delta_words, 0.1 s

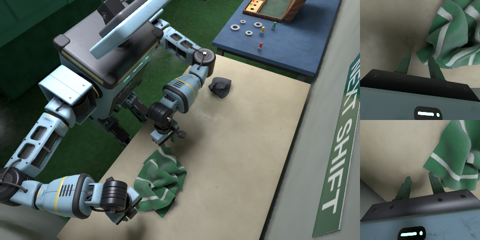R -221 848 180, 0 100 -1, 66 0 75, 45. L -91 849 458, 5 100 -6, -70 0 -72, 45. Base. Camera 1730, -4 82 57, 100 5 0

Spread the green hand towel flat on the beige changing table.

R right 5 down 24 away 17 ccw 3 L right 2 down 25 away 4 tipaway 2 tipleft 2 B500500500
